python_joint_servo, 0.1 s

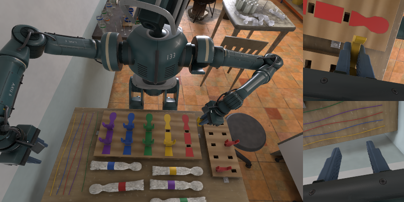R joints -42 137 30 72 -51 82 -82, 515 -405 221, -1 0 -100, 100 1 -1, 46. L joints 77 86 -83 137 -82 72 -41, 294 247 75, 0 -34 -94, -100 -1 0, 11. Torso joints 400. Base. Camera 650 -20 771, -56 0 -83, -3 100 2
right.servo_j([-0.730, 2.392, 0.524, 1.263, -0.896, 1.436, -1.431])
right.gripper.move(0.046)
left.servo_j([1.348, 1.501, -1.452, 2.392, -1.434, 1.249, -0.708])
left.gripper.move(0.011)
torso.move(0.400)
base.move(0.000, 0.000, 0.000)

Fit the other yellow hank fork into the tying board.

right.servo_j([-0.729, 2.392, 0.524, 1.260, -0.894, 1.439, -1.433])
left.servo_j([1.404, 1.306, -1.514, 2.401, -1.514, 1.230, -0.493])
left.gripper.move(0.000)
torso.move(0.399)
